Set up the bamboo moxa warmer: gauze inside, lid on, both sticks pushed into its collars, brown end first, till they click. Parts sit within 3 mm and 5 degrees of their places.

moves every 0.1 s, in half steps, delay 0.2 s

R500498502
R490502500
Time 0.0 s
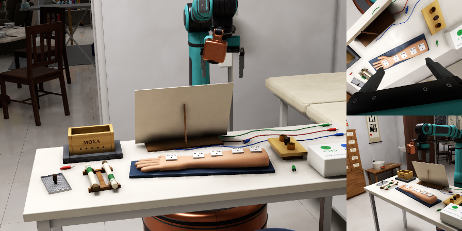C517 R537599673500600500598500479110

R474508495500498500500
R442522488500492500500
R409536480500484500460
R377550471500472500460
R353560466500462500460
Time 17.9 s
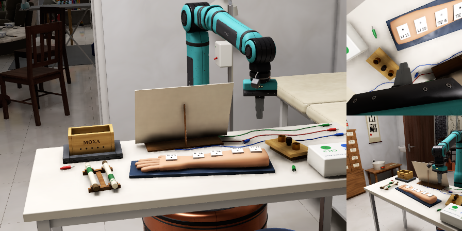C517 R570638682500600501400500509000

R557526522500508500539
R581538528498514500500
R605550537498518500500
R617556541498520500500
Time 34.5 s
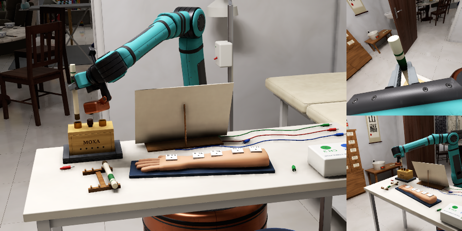C517 R408611702433542561567500574016

R502534502
R502540502
R502542502
R502538502
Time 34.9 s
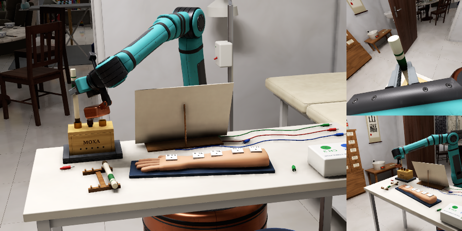C517 R408615702433542561567500574016

R502532502
R502528502
R502528502
R502528502
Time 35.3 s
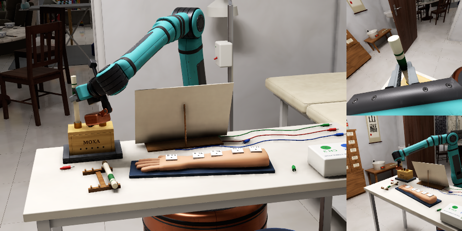C517 R408622702433542561567500574016

R502526502
R502518502
hold
hold
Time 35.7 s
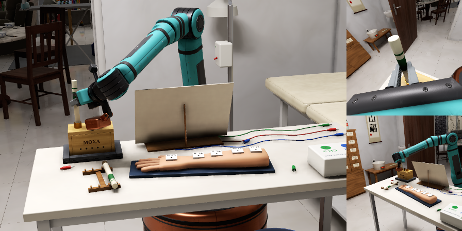C517 R408626702433542561567500574016

hold
R500506502
R500500502498500498524
hold
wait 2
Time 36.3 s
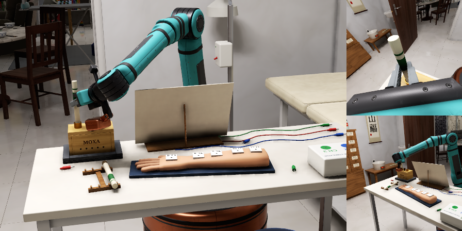C517 R409626702432541561567500574017

hold
hold
hold
R514486492
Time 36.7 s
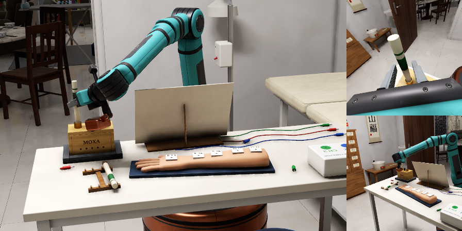C517 R408626702433542561567500574040

R529476477
R553466449496500496500
R574468420488502490495
R589492388467510475500
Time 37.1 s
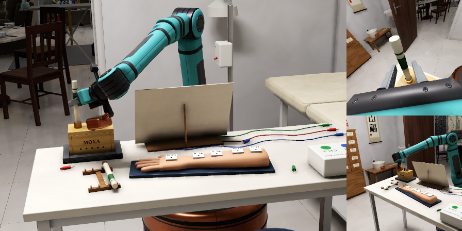C517 R409625701433542561567500574040

R596524365445518461500
R594558352427528450500
R590580348417536444500
R584594352413542444500
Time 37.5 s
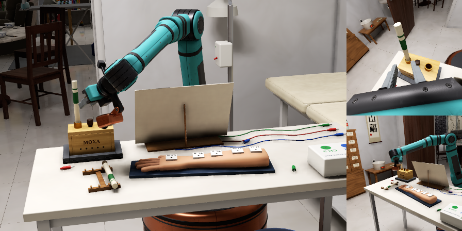C517 R423624684442560555571504571035

R578602356411548444500
R570608366415552444500
R561612378419552446500
R549612405437542456500
